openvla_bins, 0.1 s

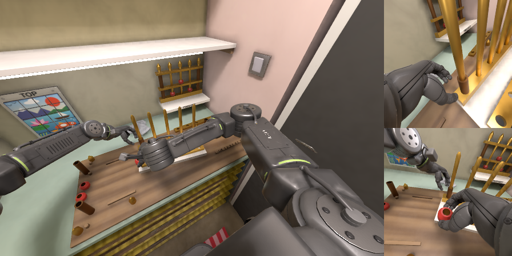R -201 124 496, -50 70 52, -16 -66 73, 27, tips 13 19 104, 20 59 105, 5 59 105, -8 35 48, -18 34 43. L -290 59 643, 41 68 61, -4 68 -73, 33, tips 13 -16 104, 20 -62 105, 6 -62 105, -8 -34 55, -18 -33 50. Base. Camera 592, 0 -74 -67

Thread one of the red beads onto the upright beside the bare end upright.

137 113 132 128 137 136 39 128 128 128 128 128 128 128 128 128 128 128 128 128 128 128 128 128 128 128 128 128 104 128 128 128 128 128 128 128 128 128 128 128 128 128 128 128 128 128 128
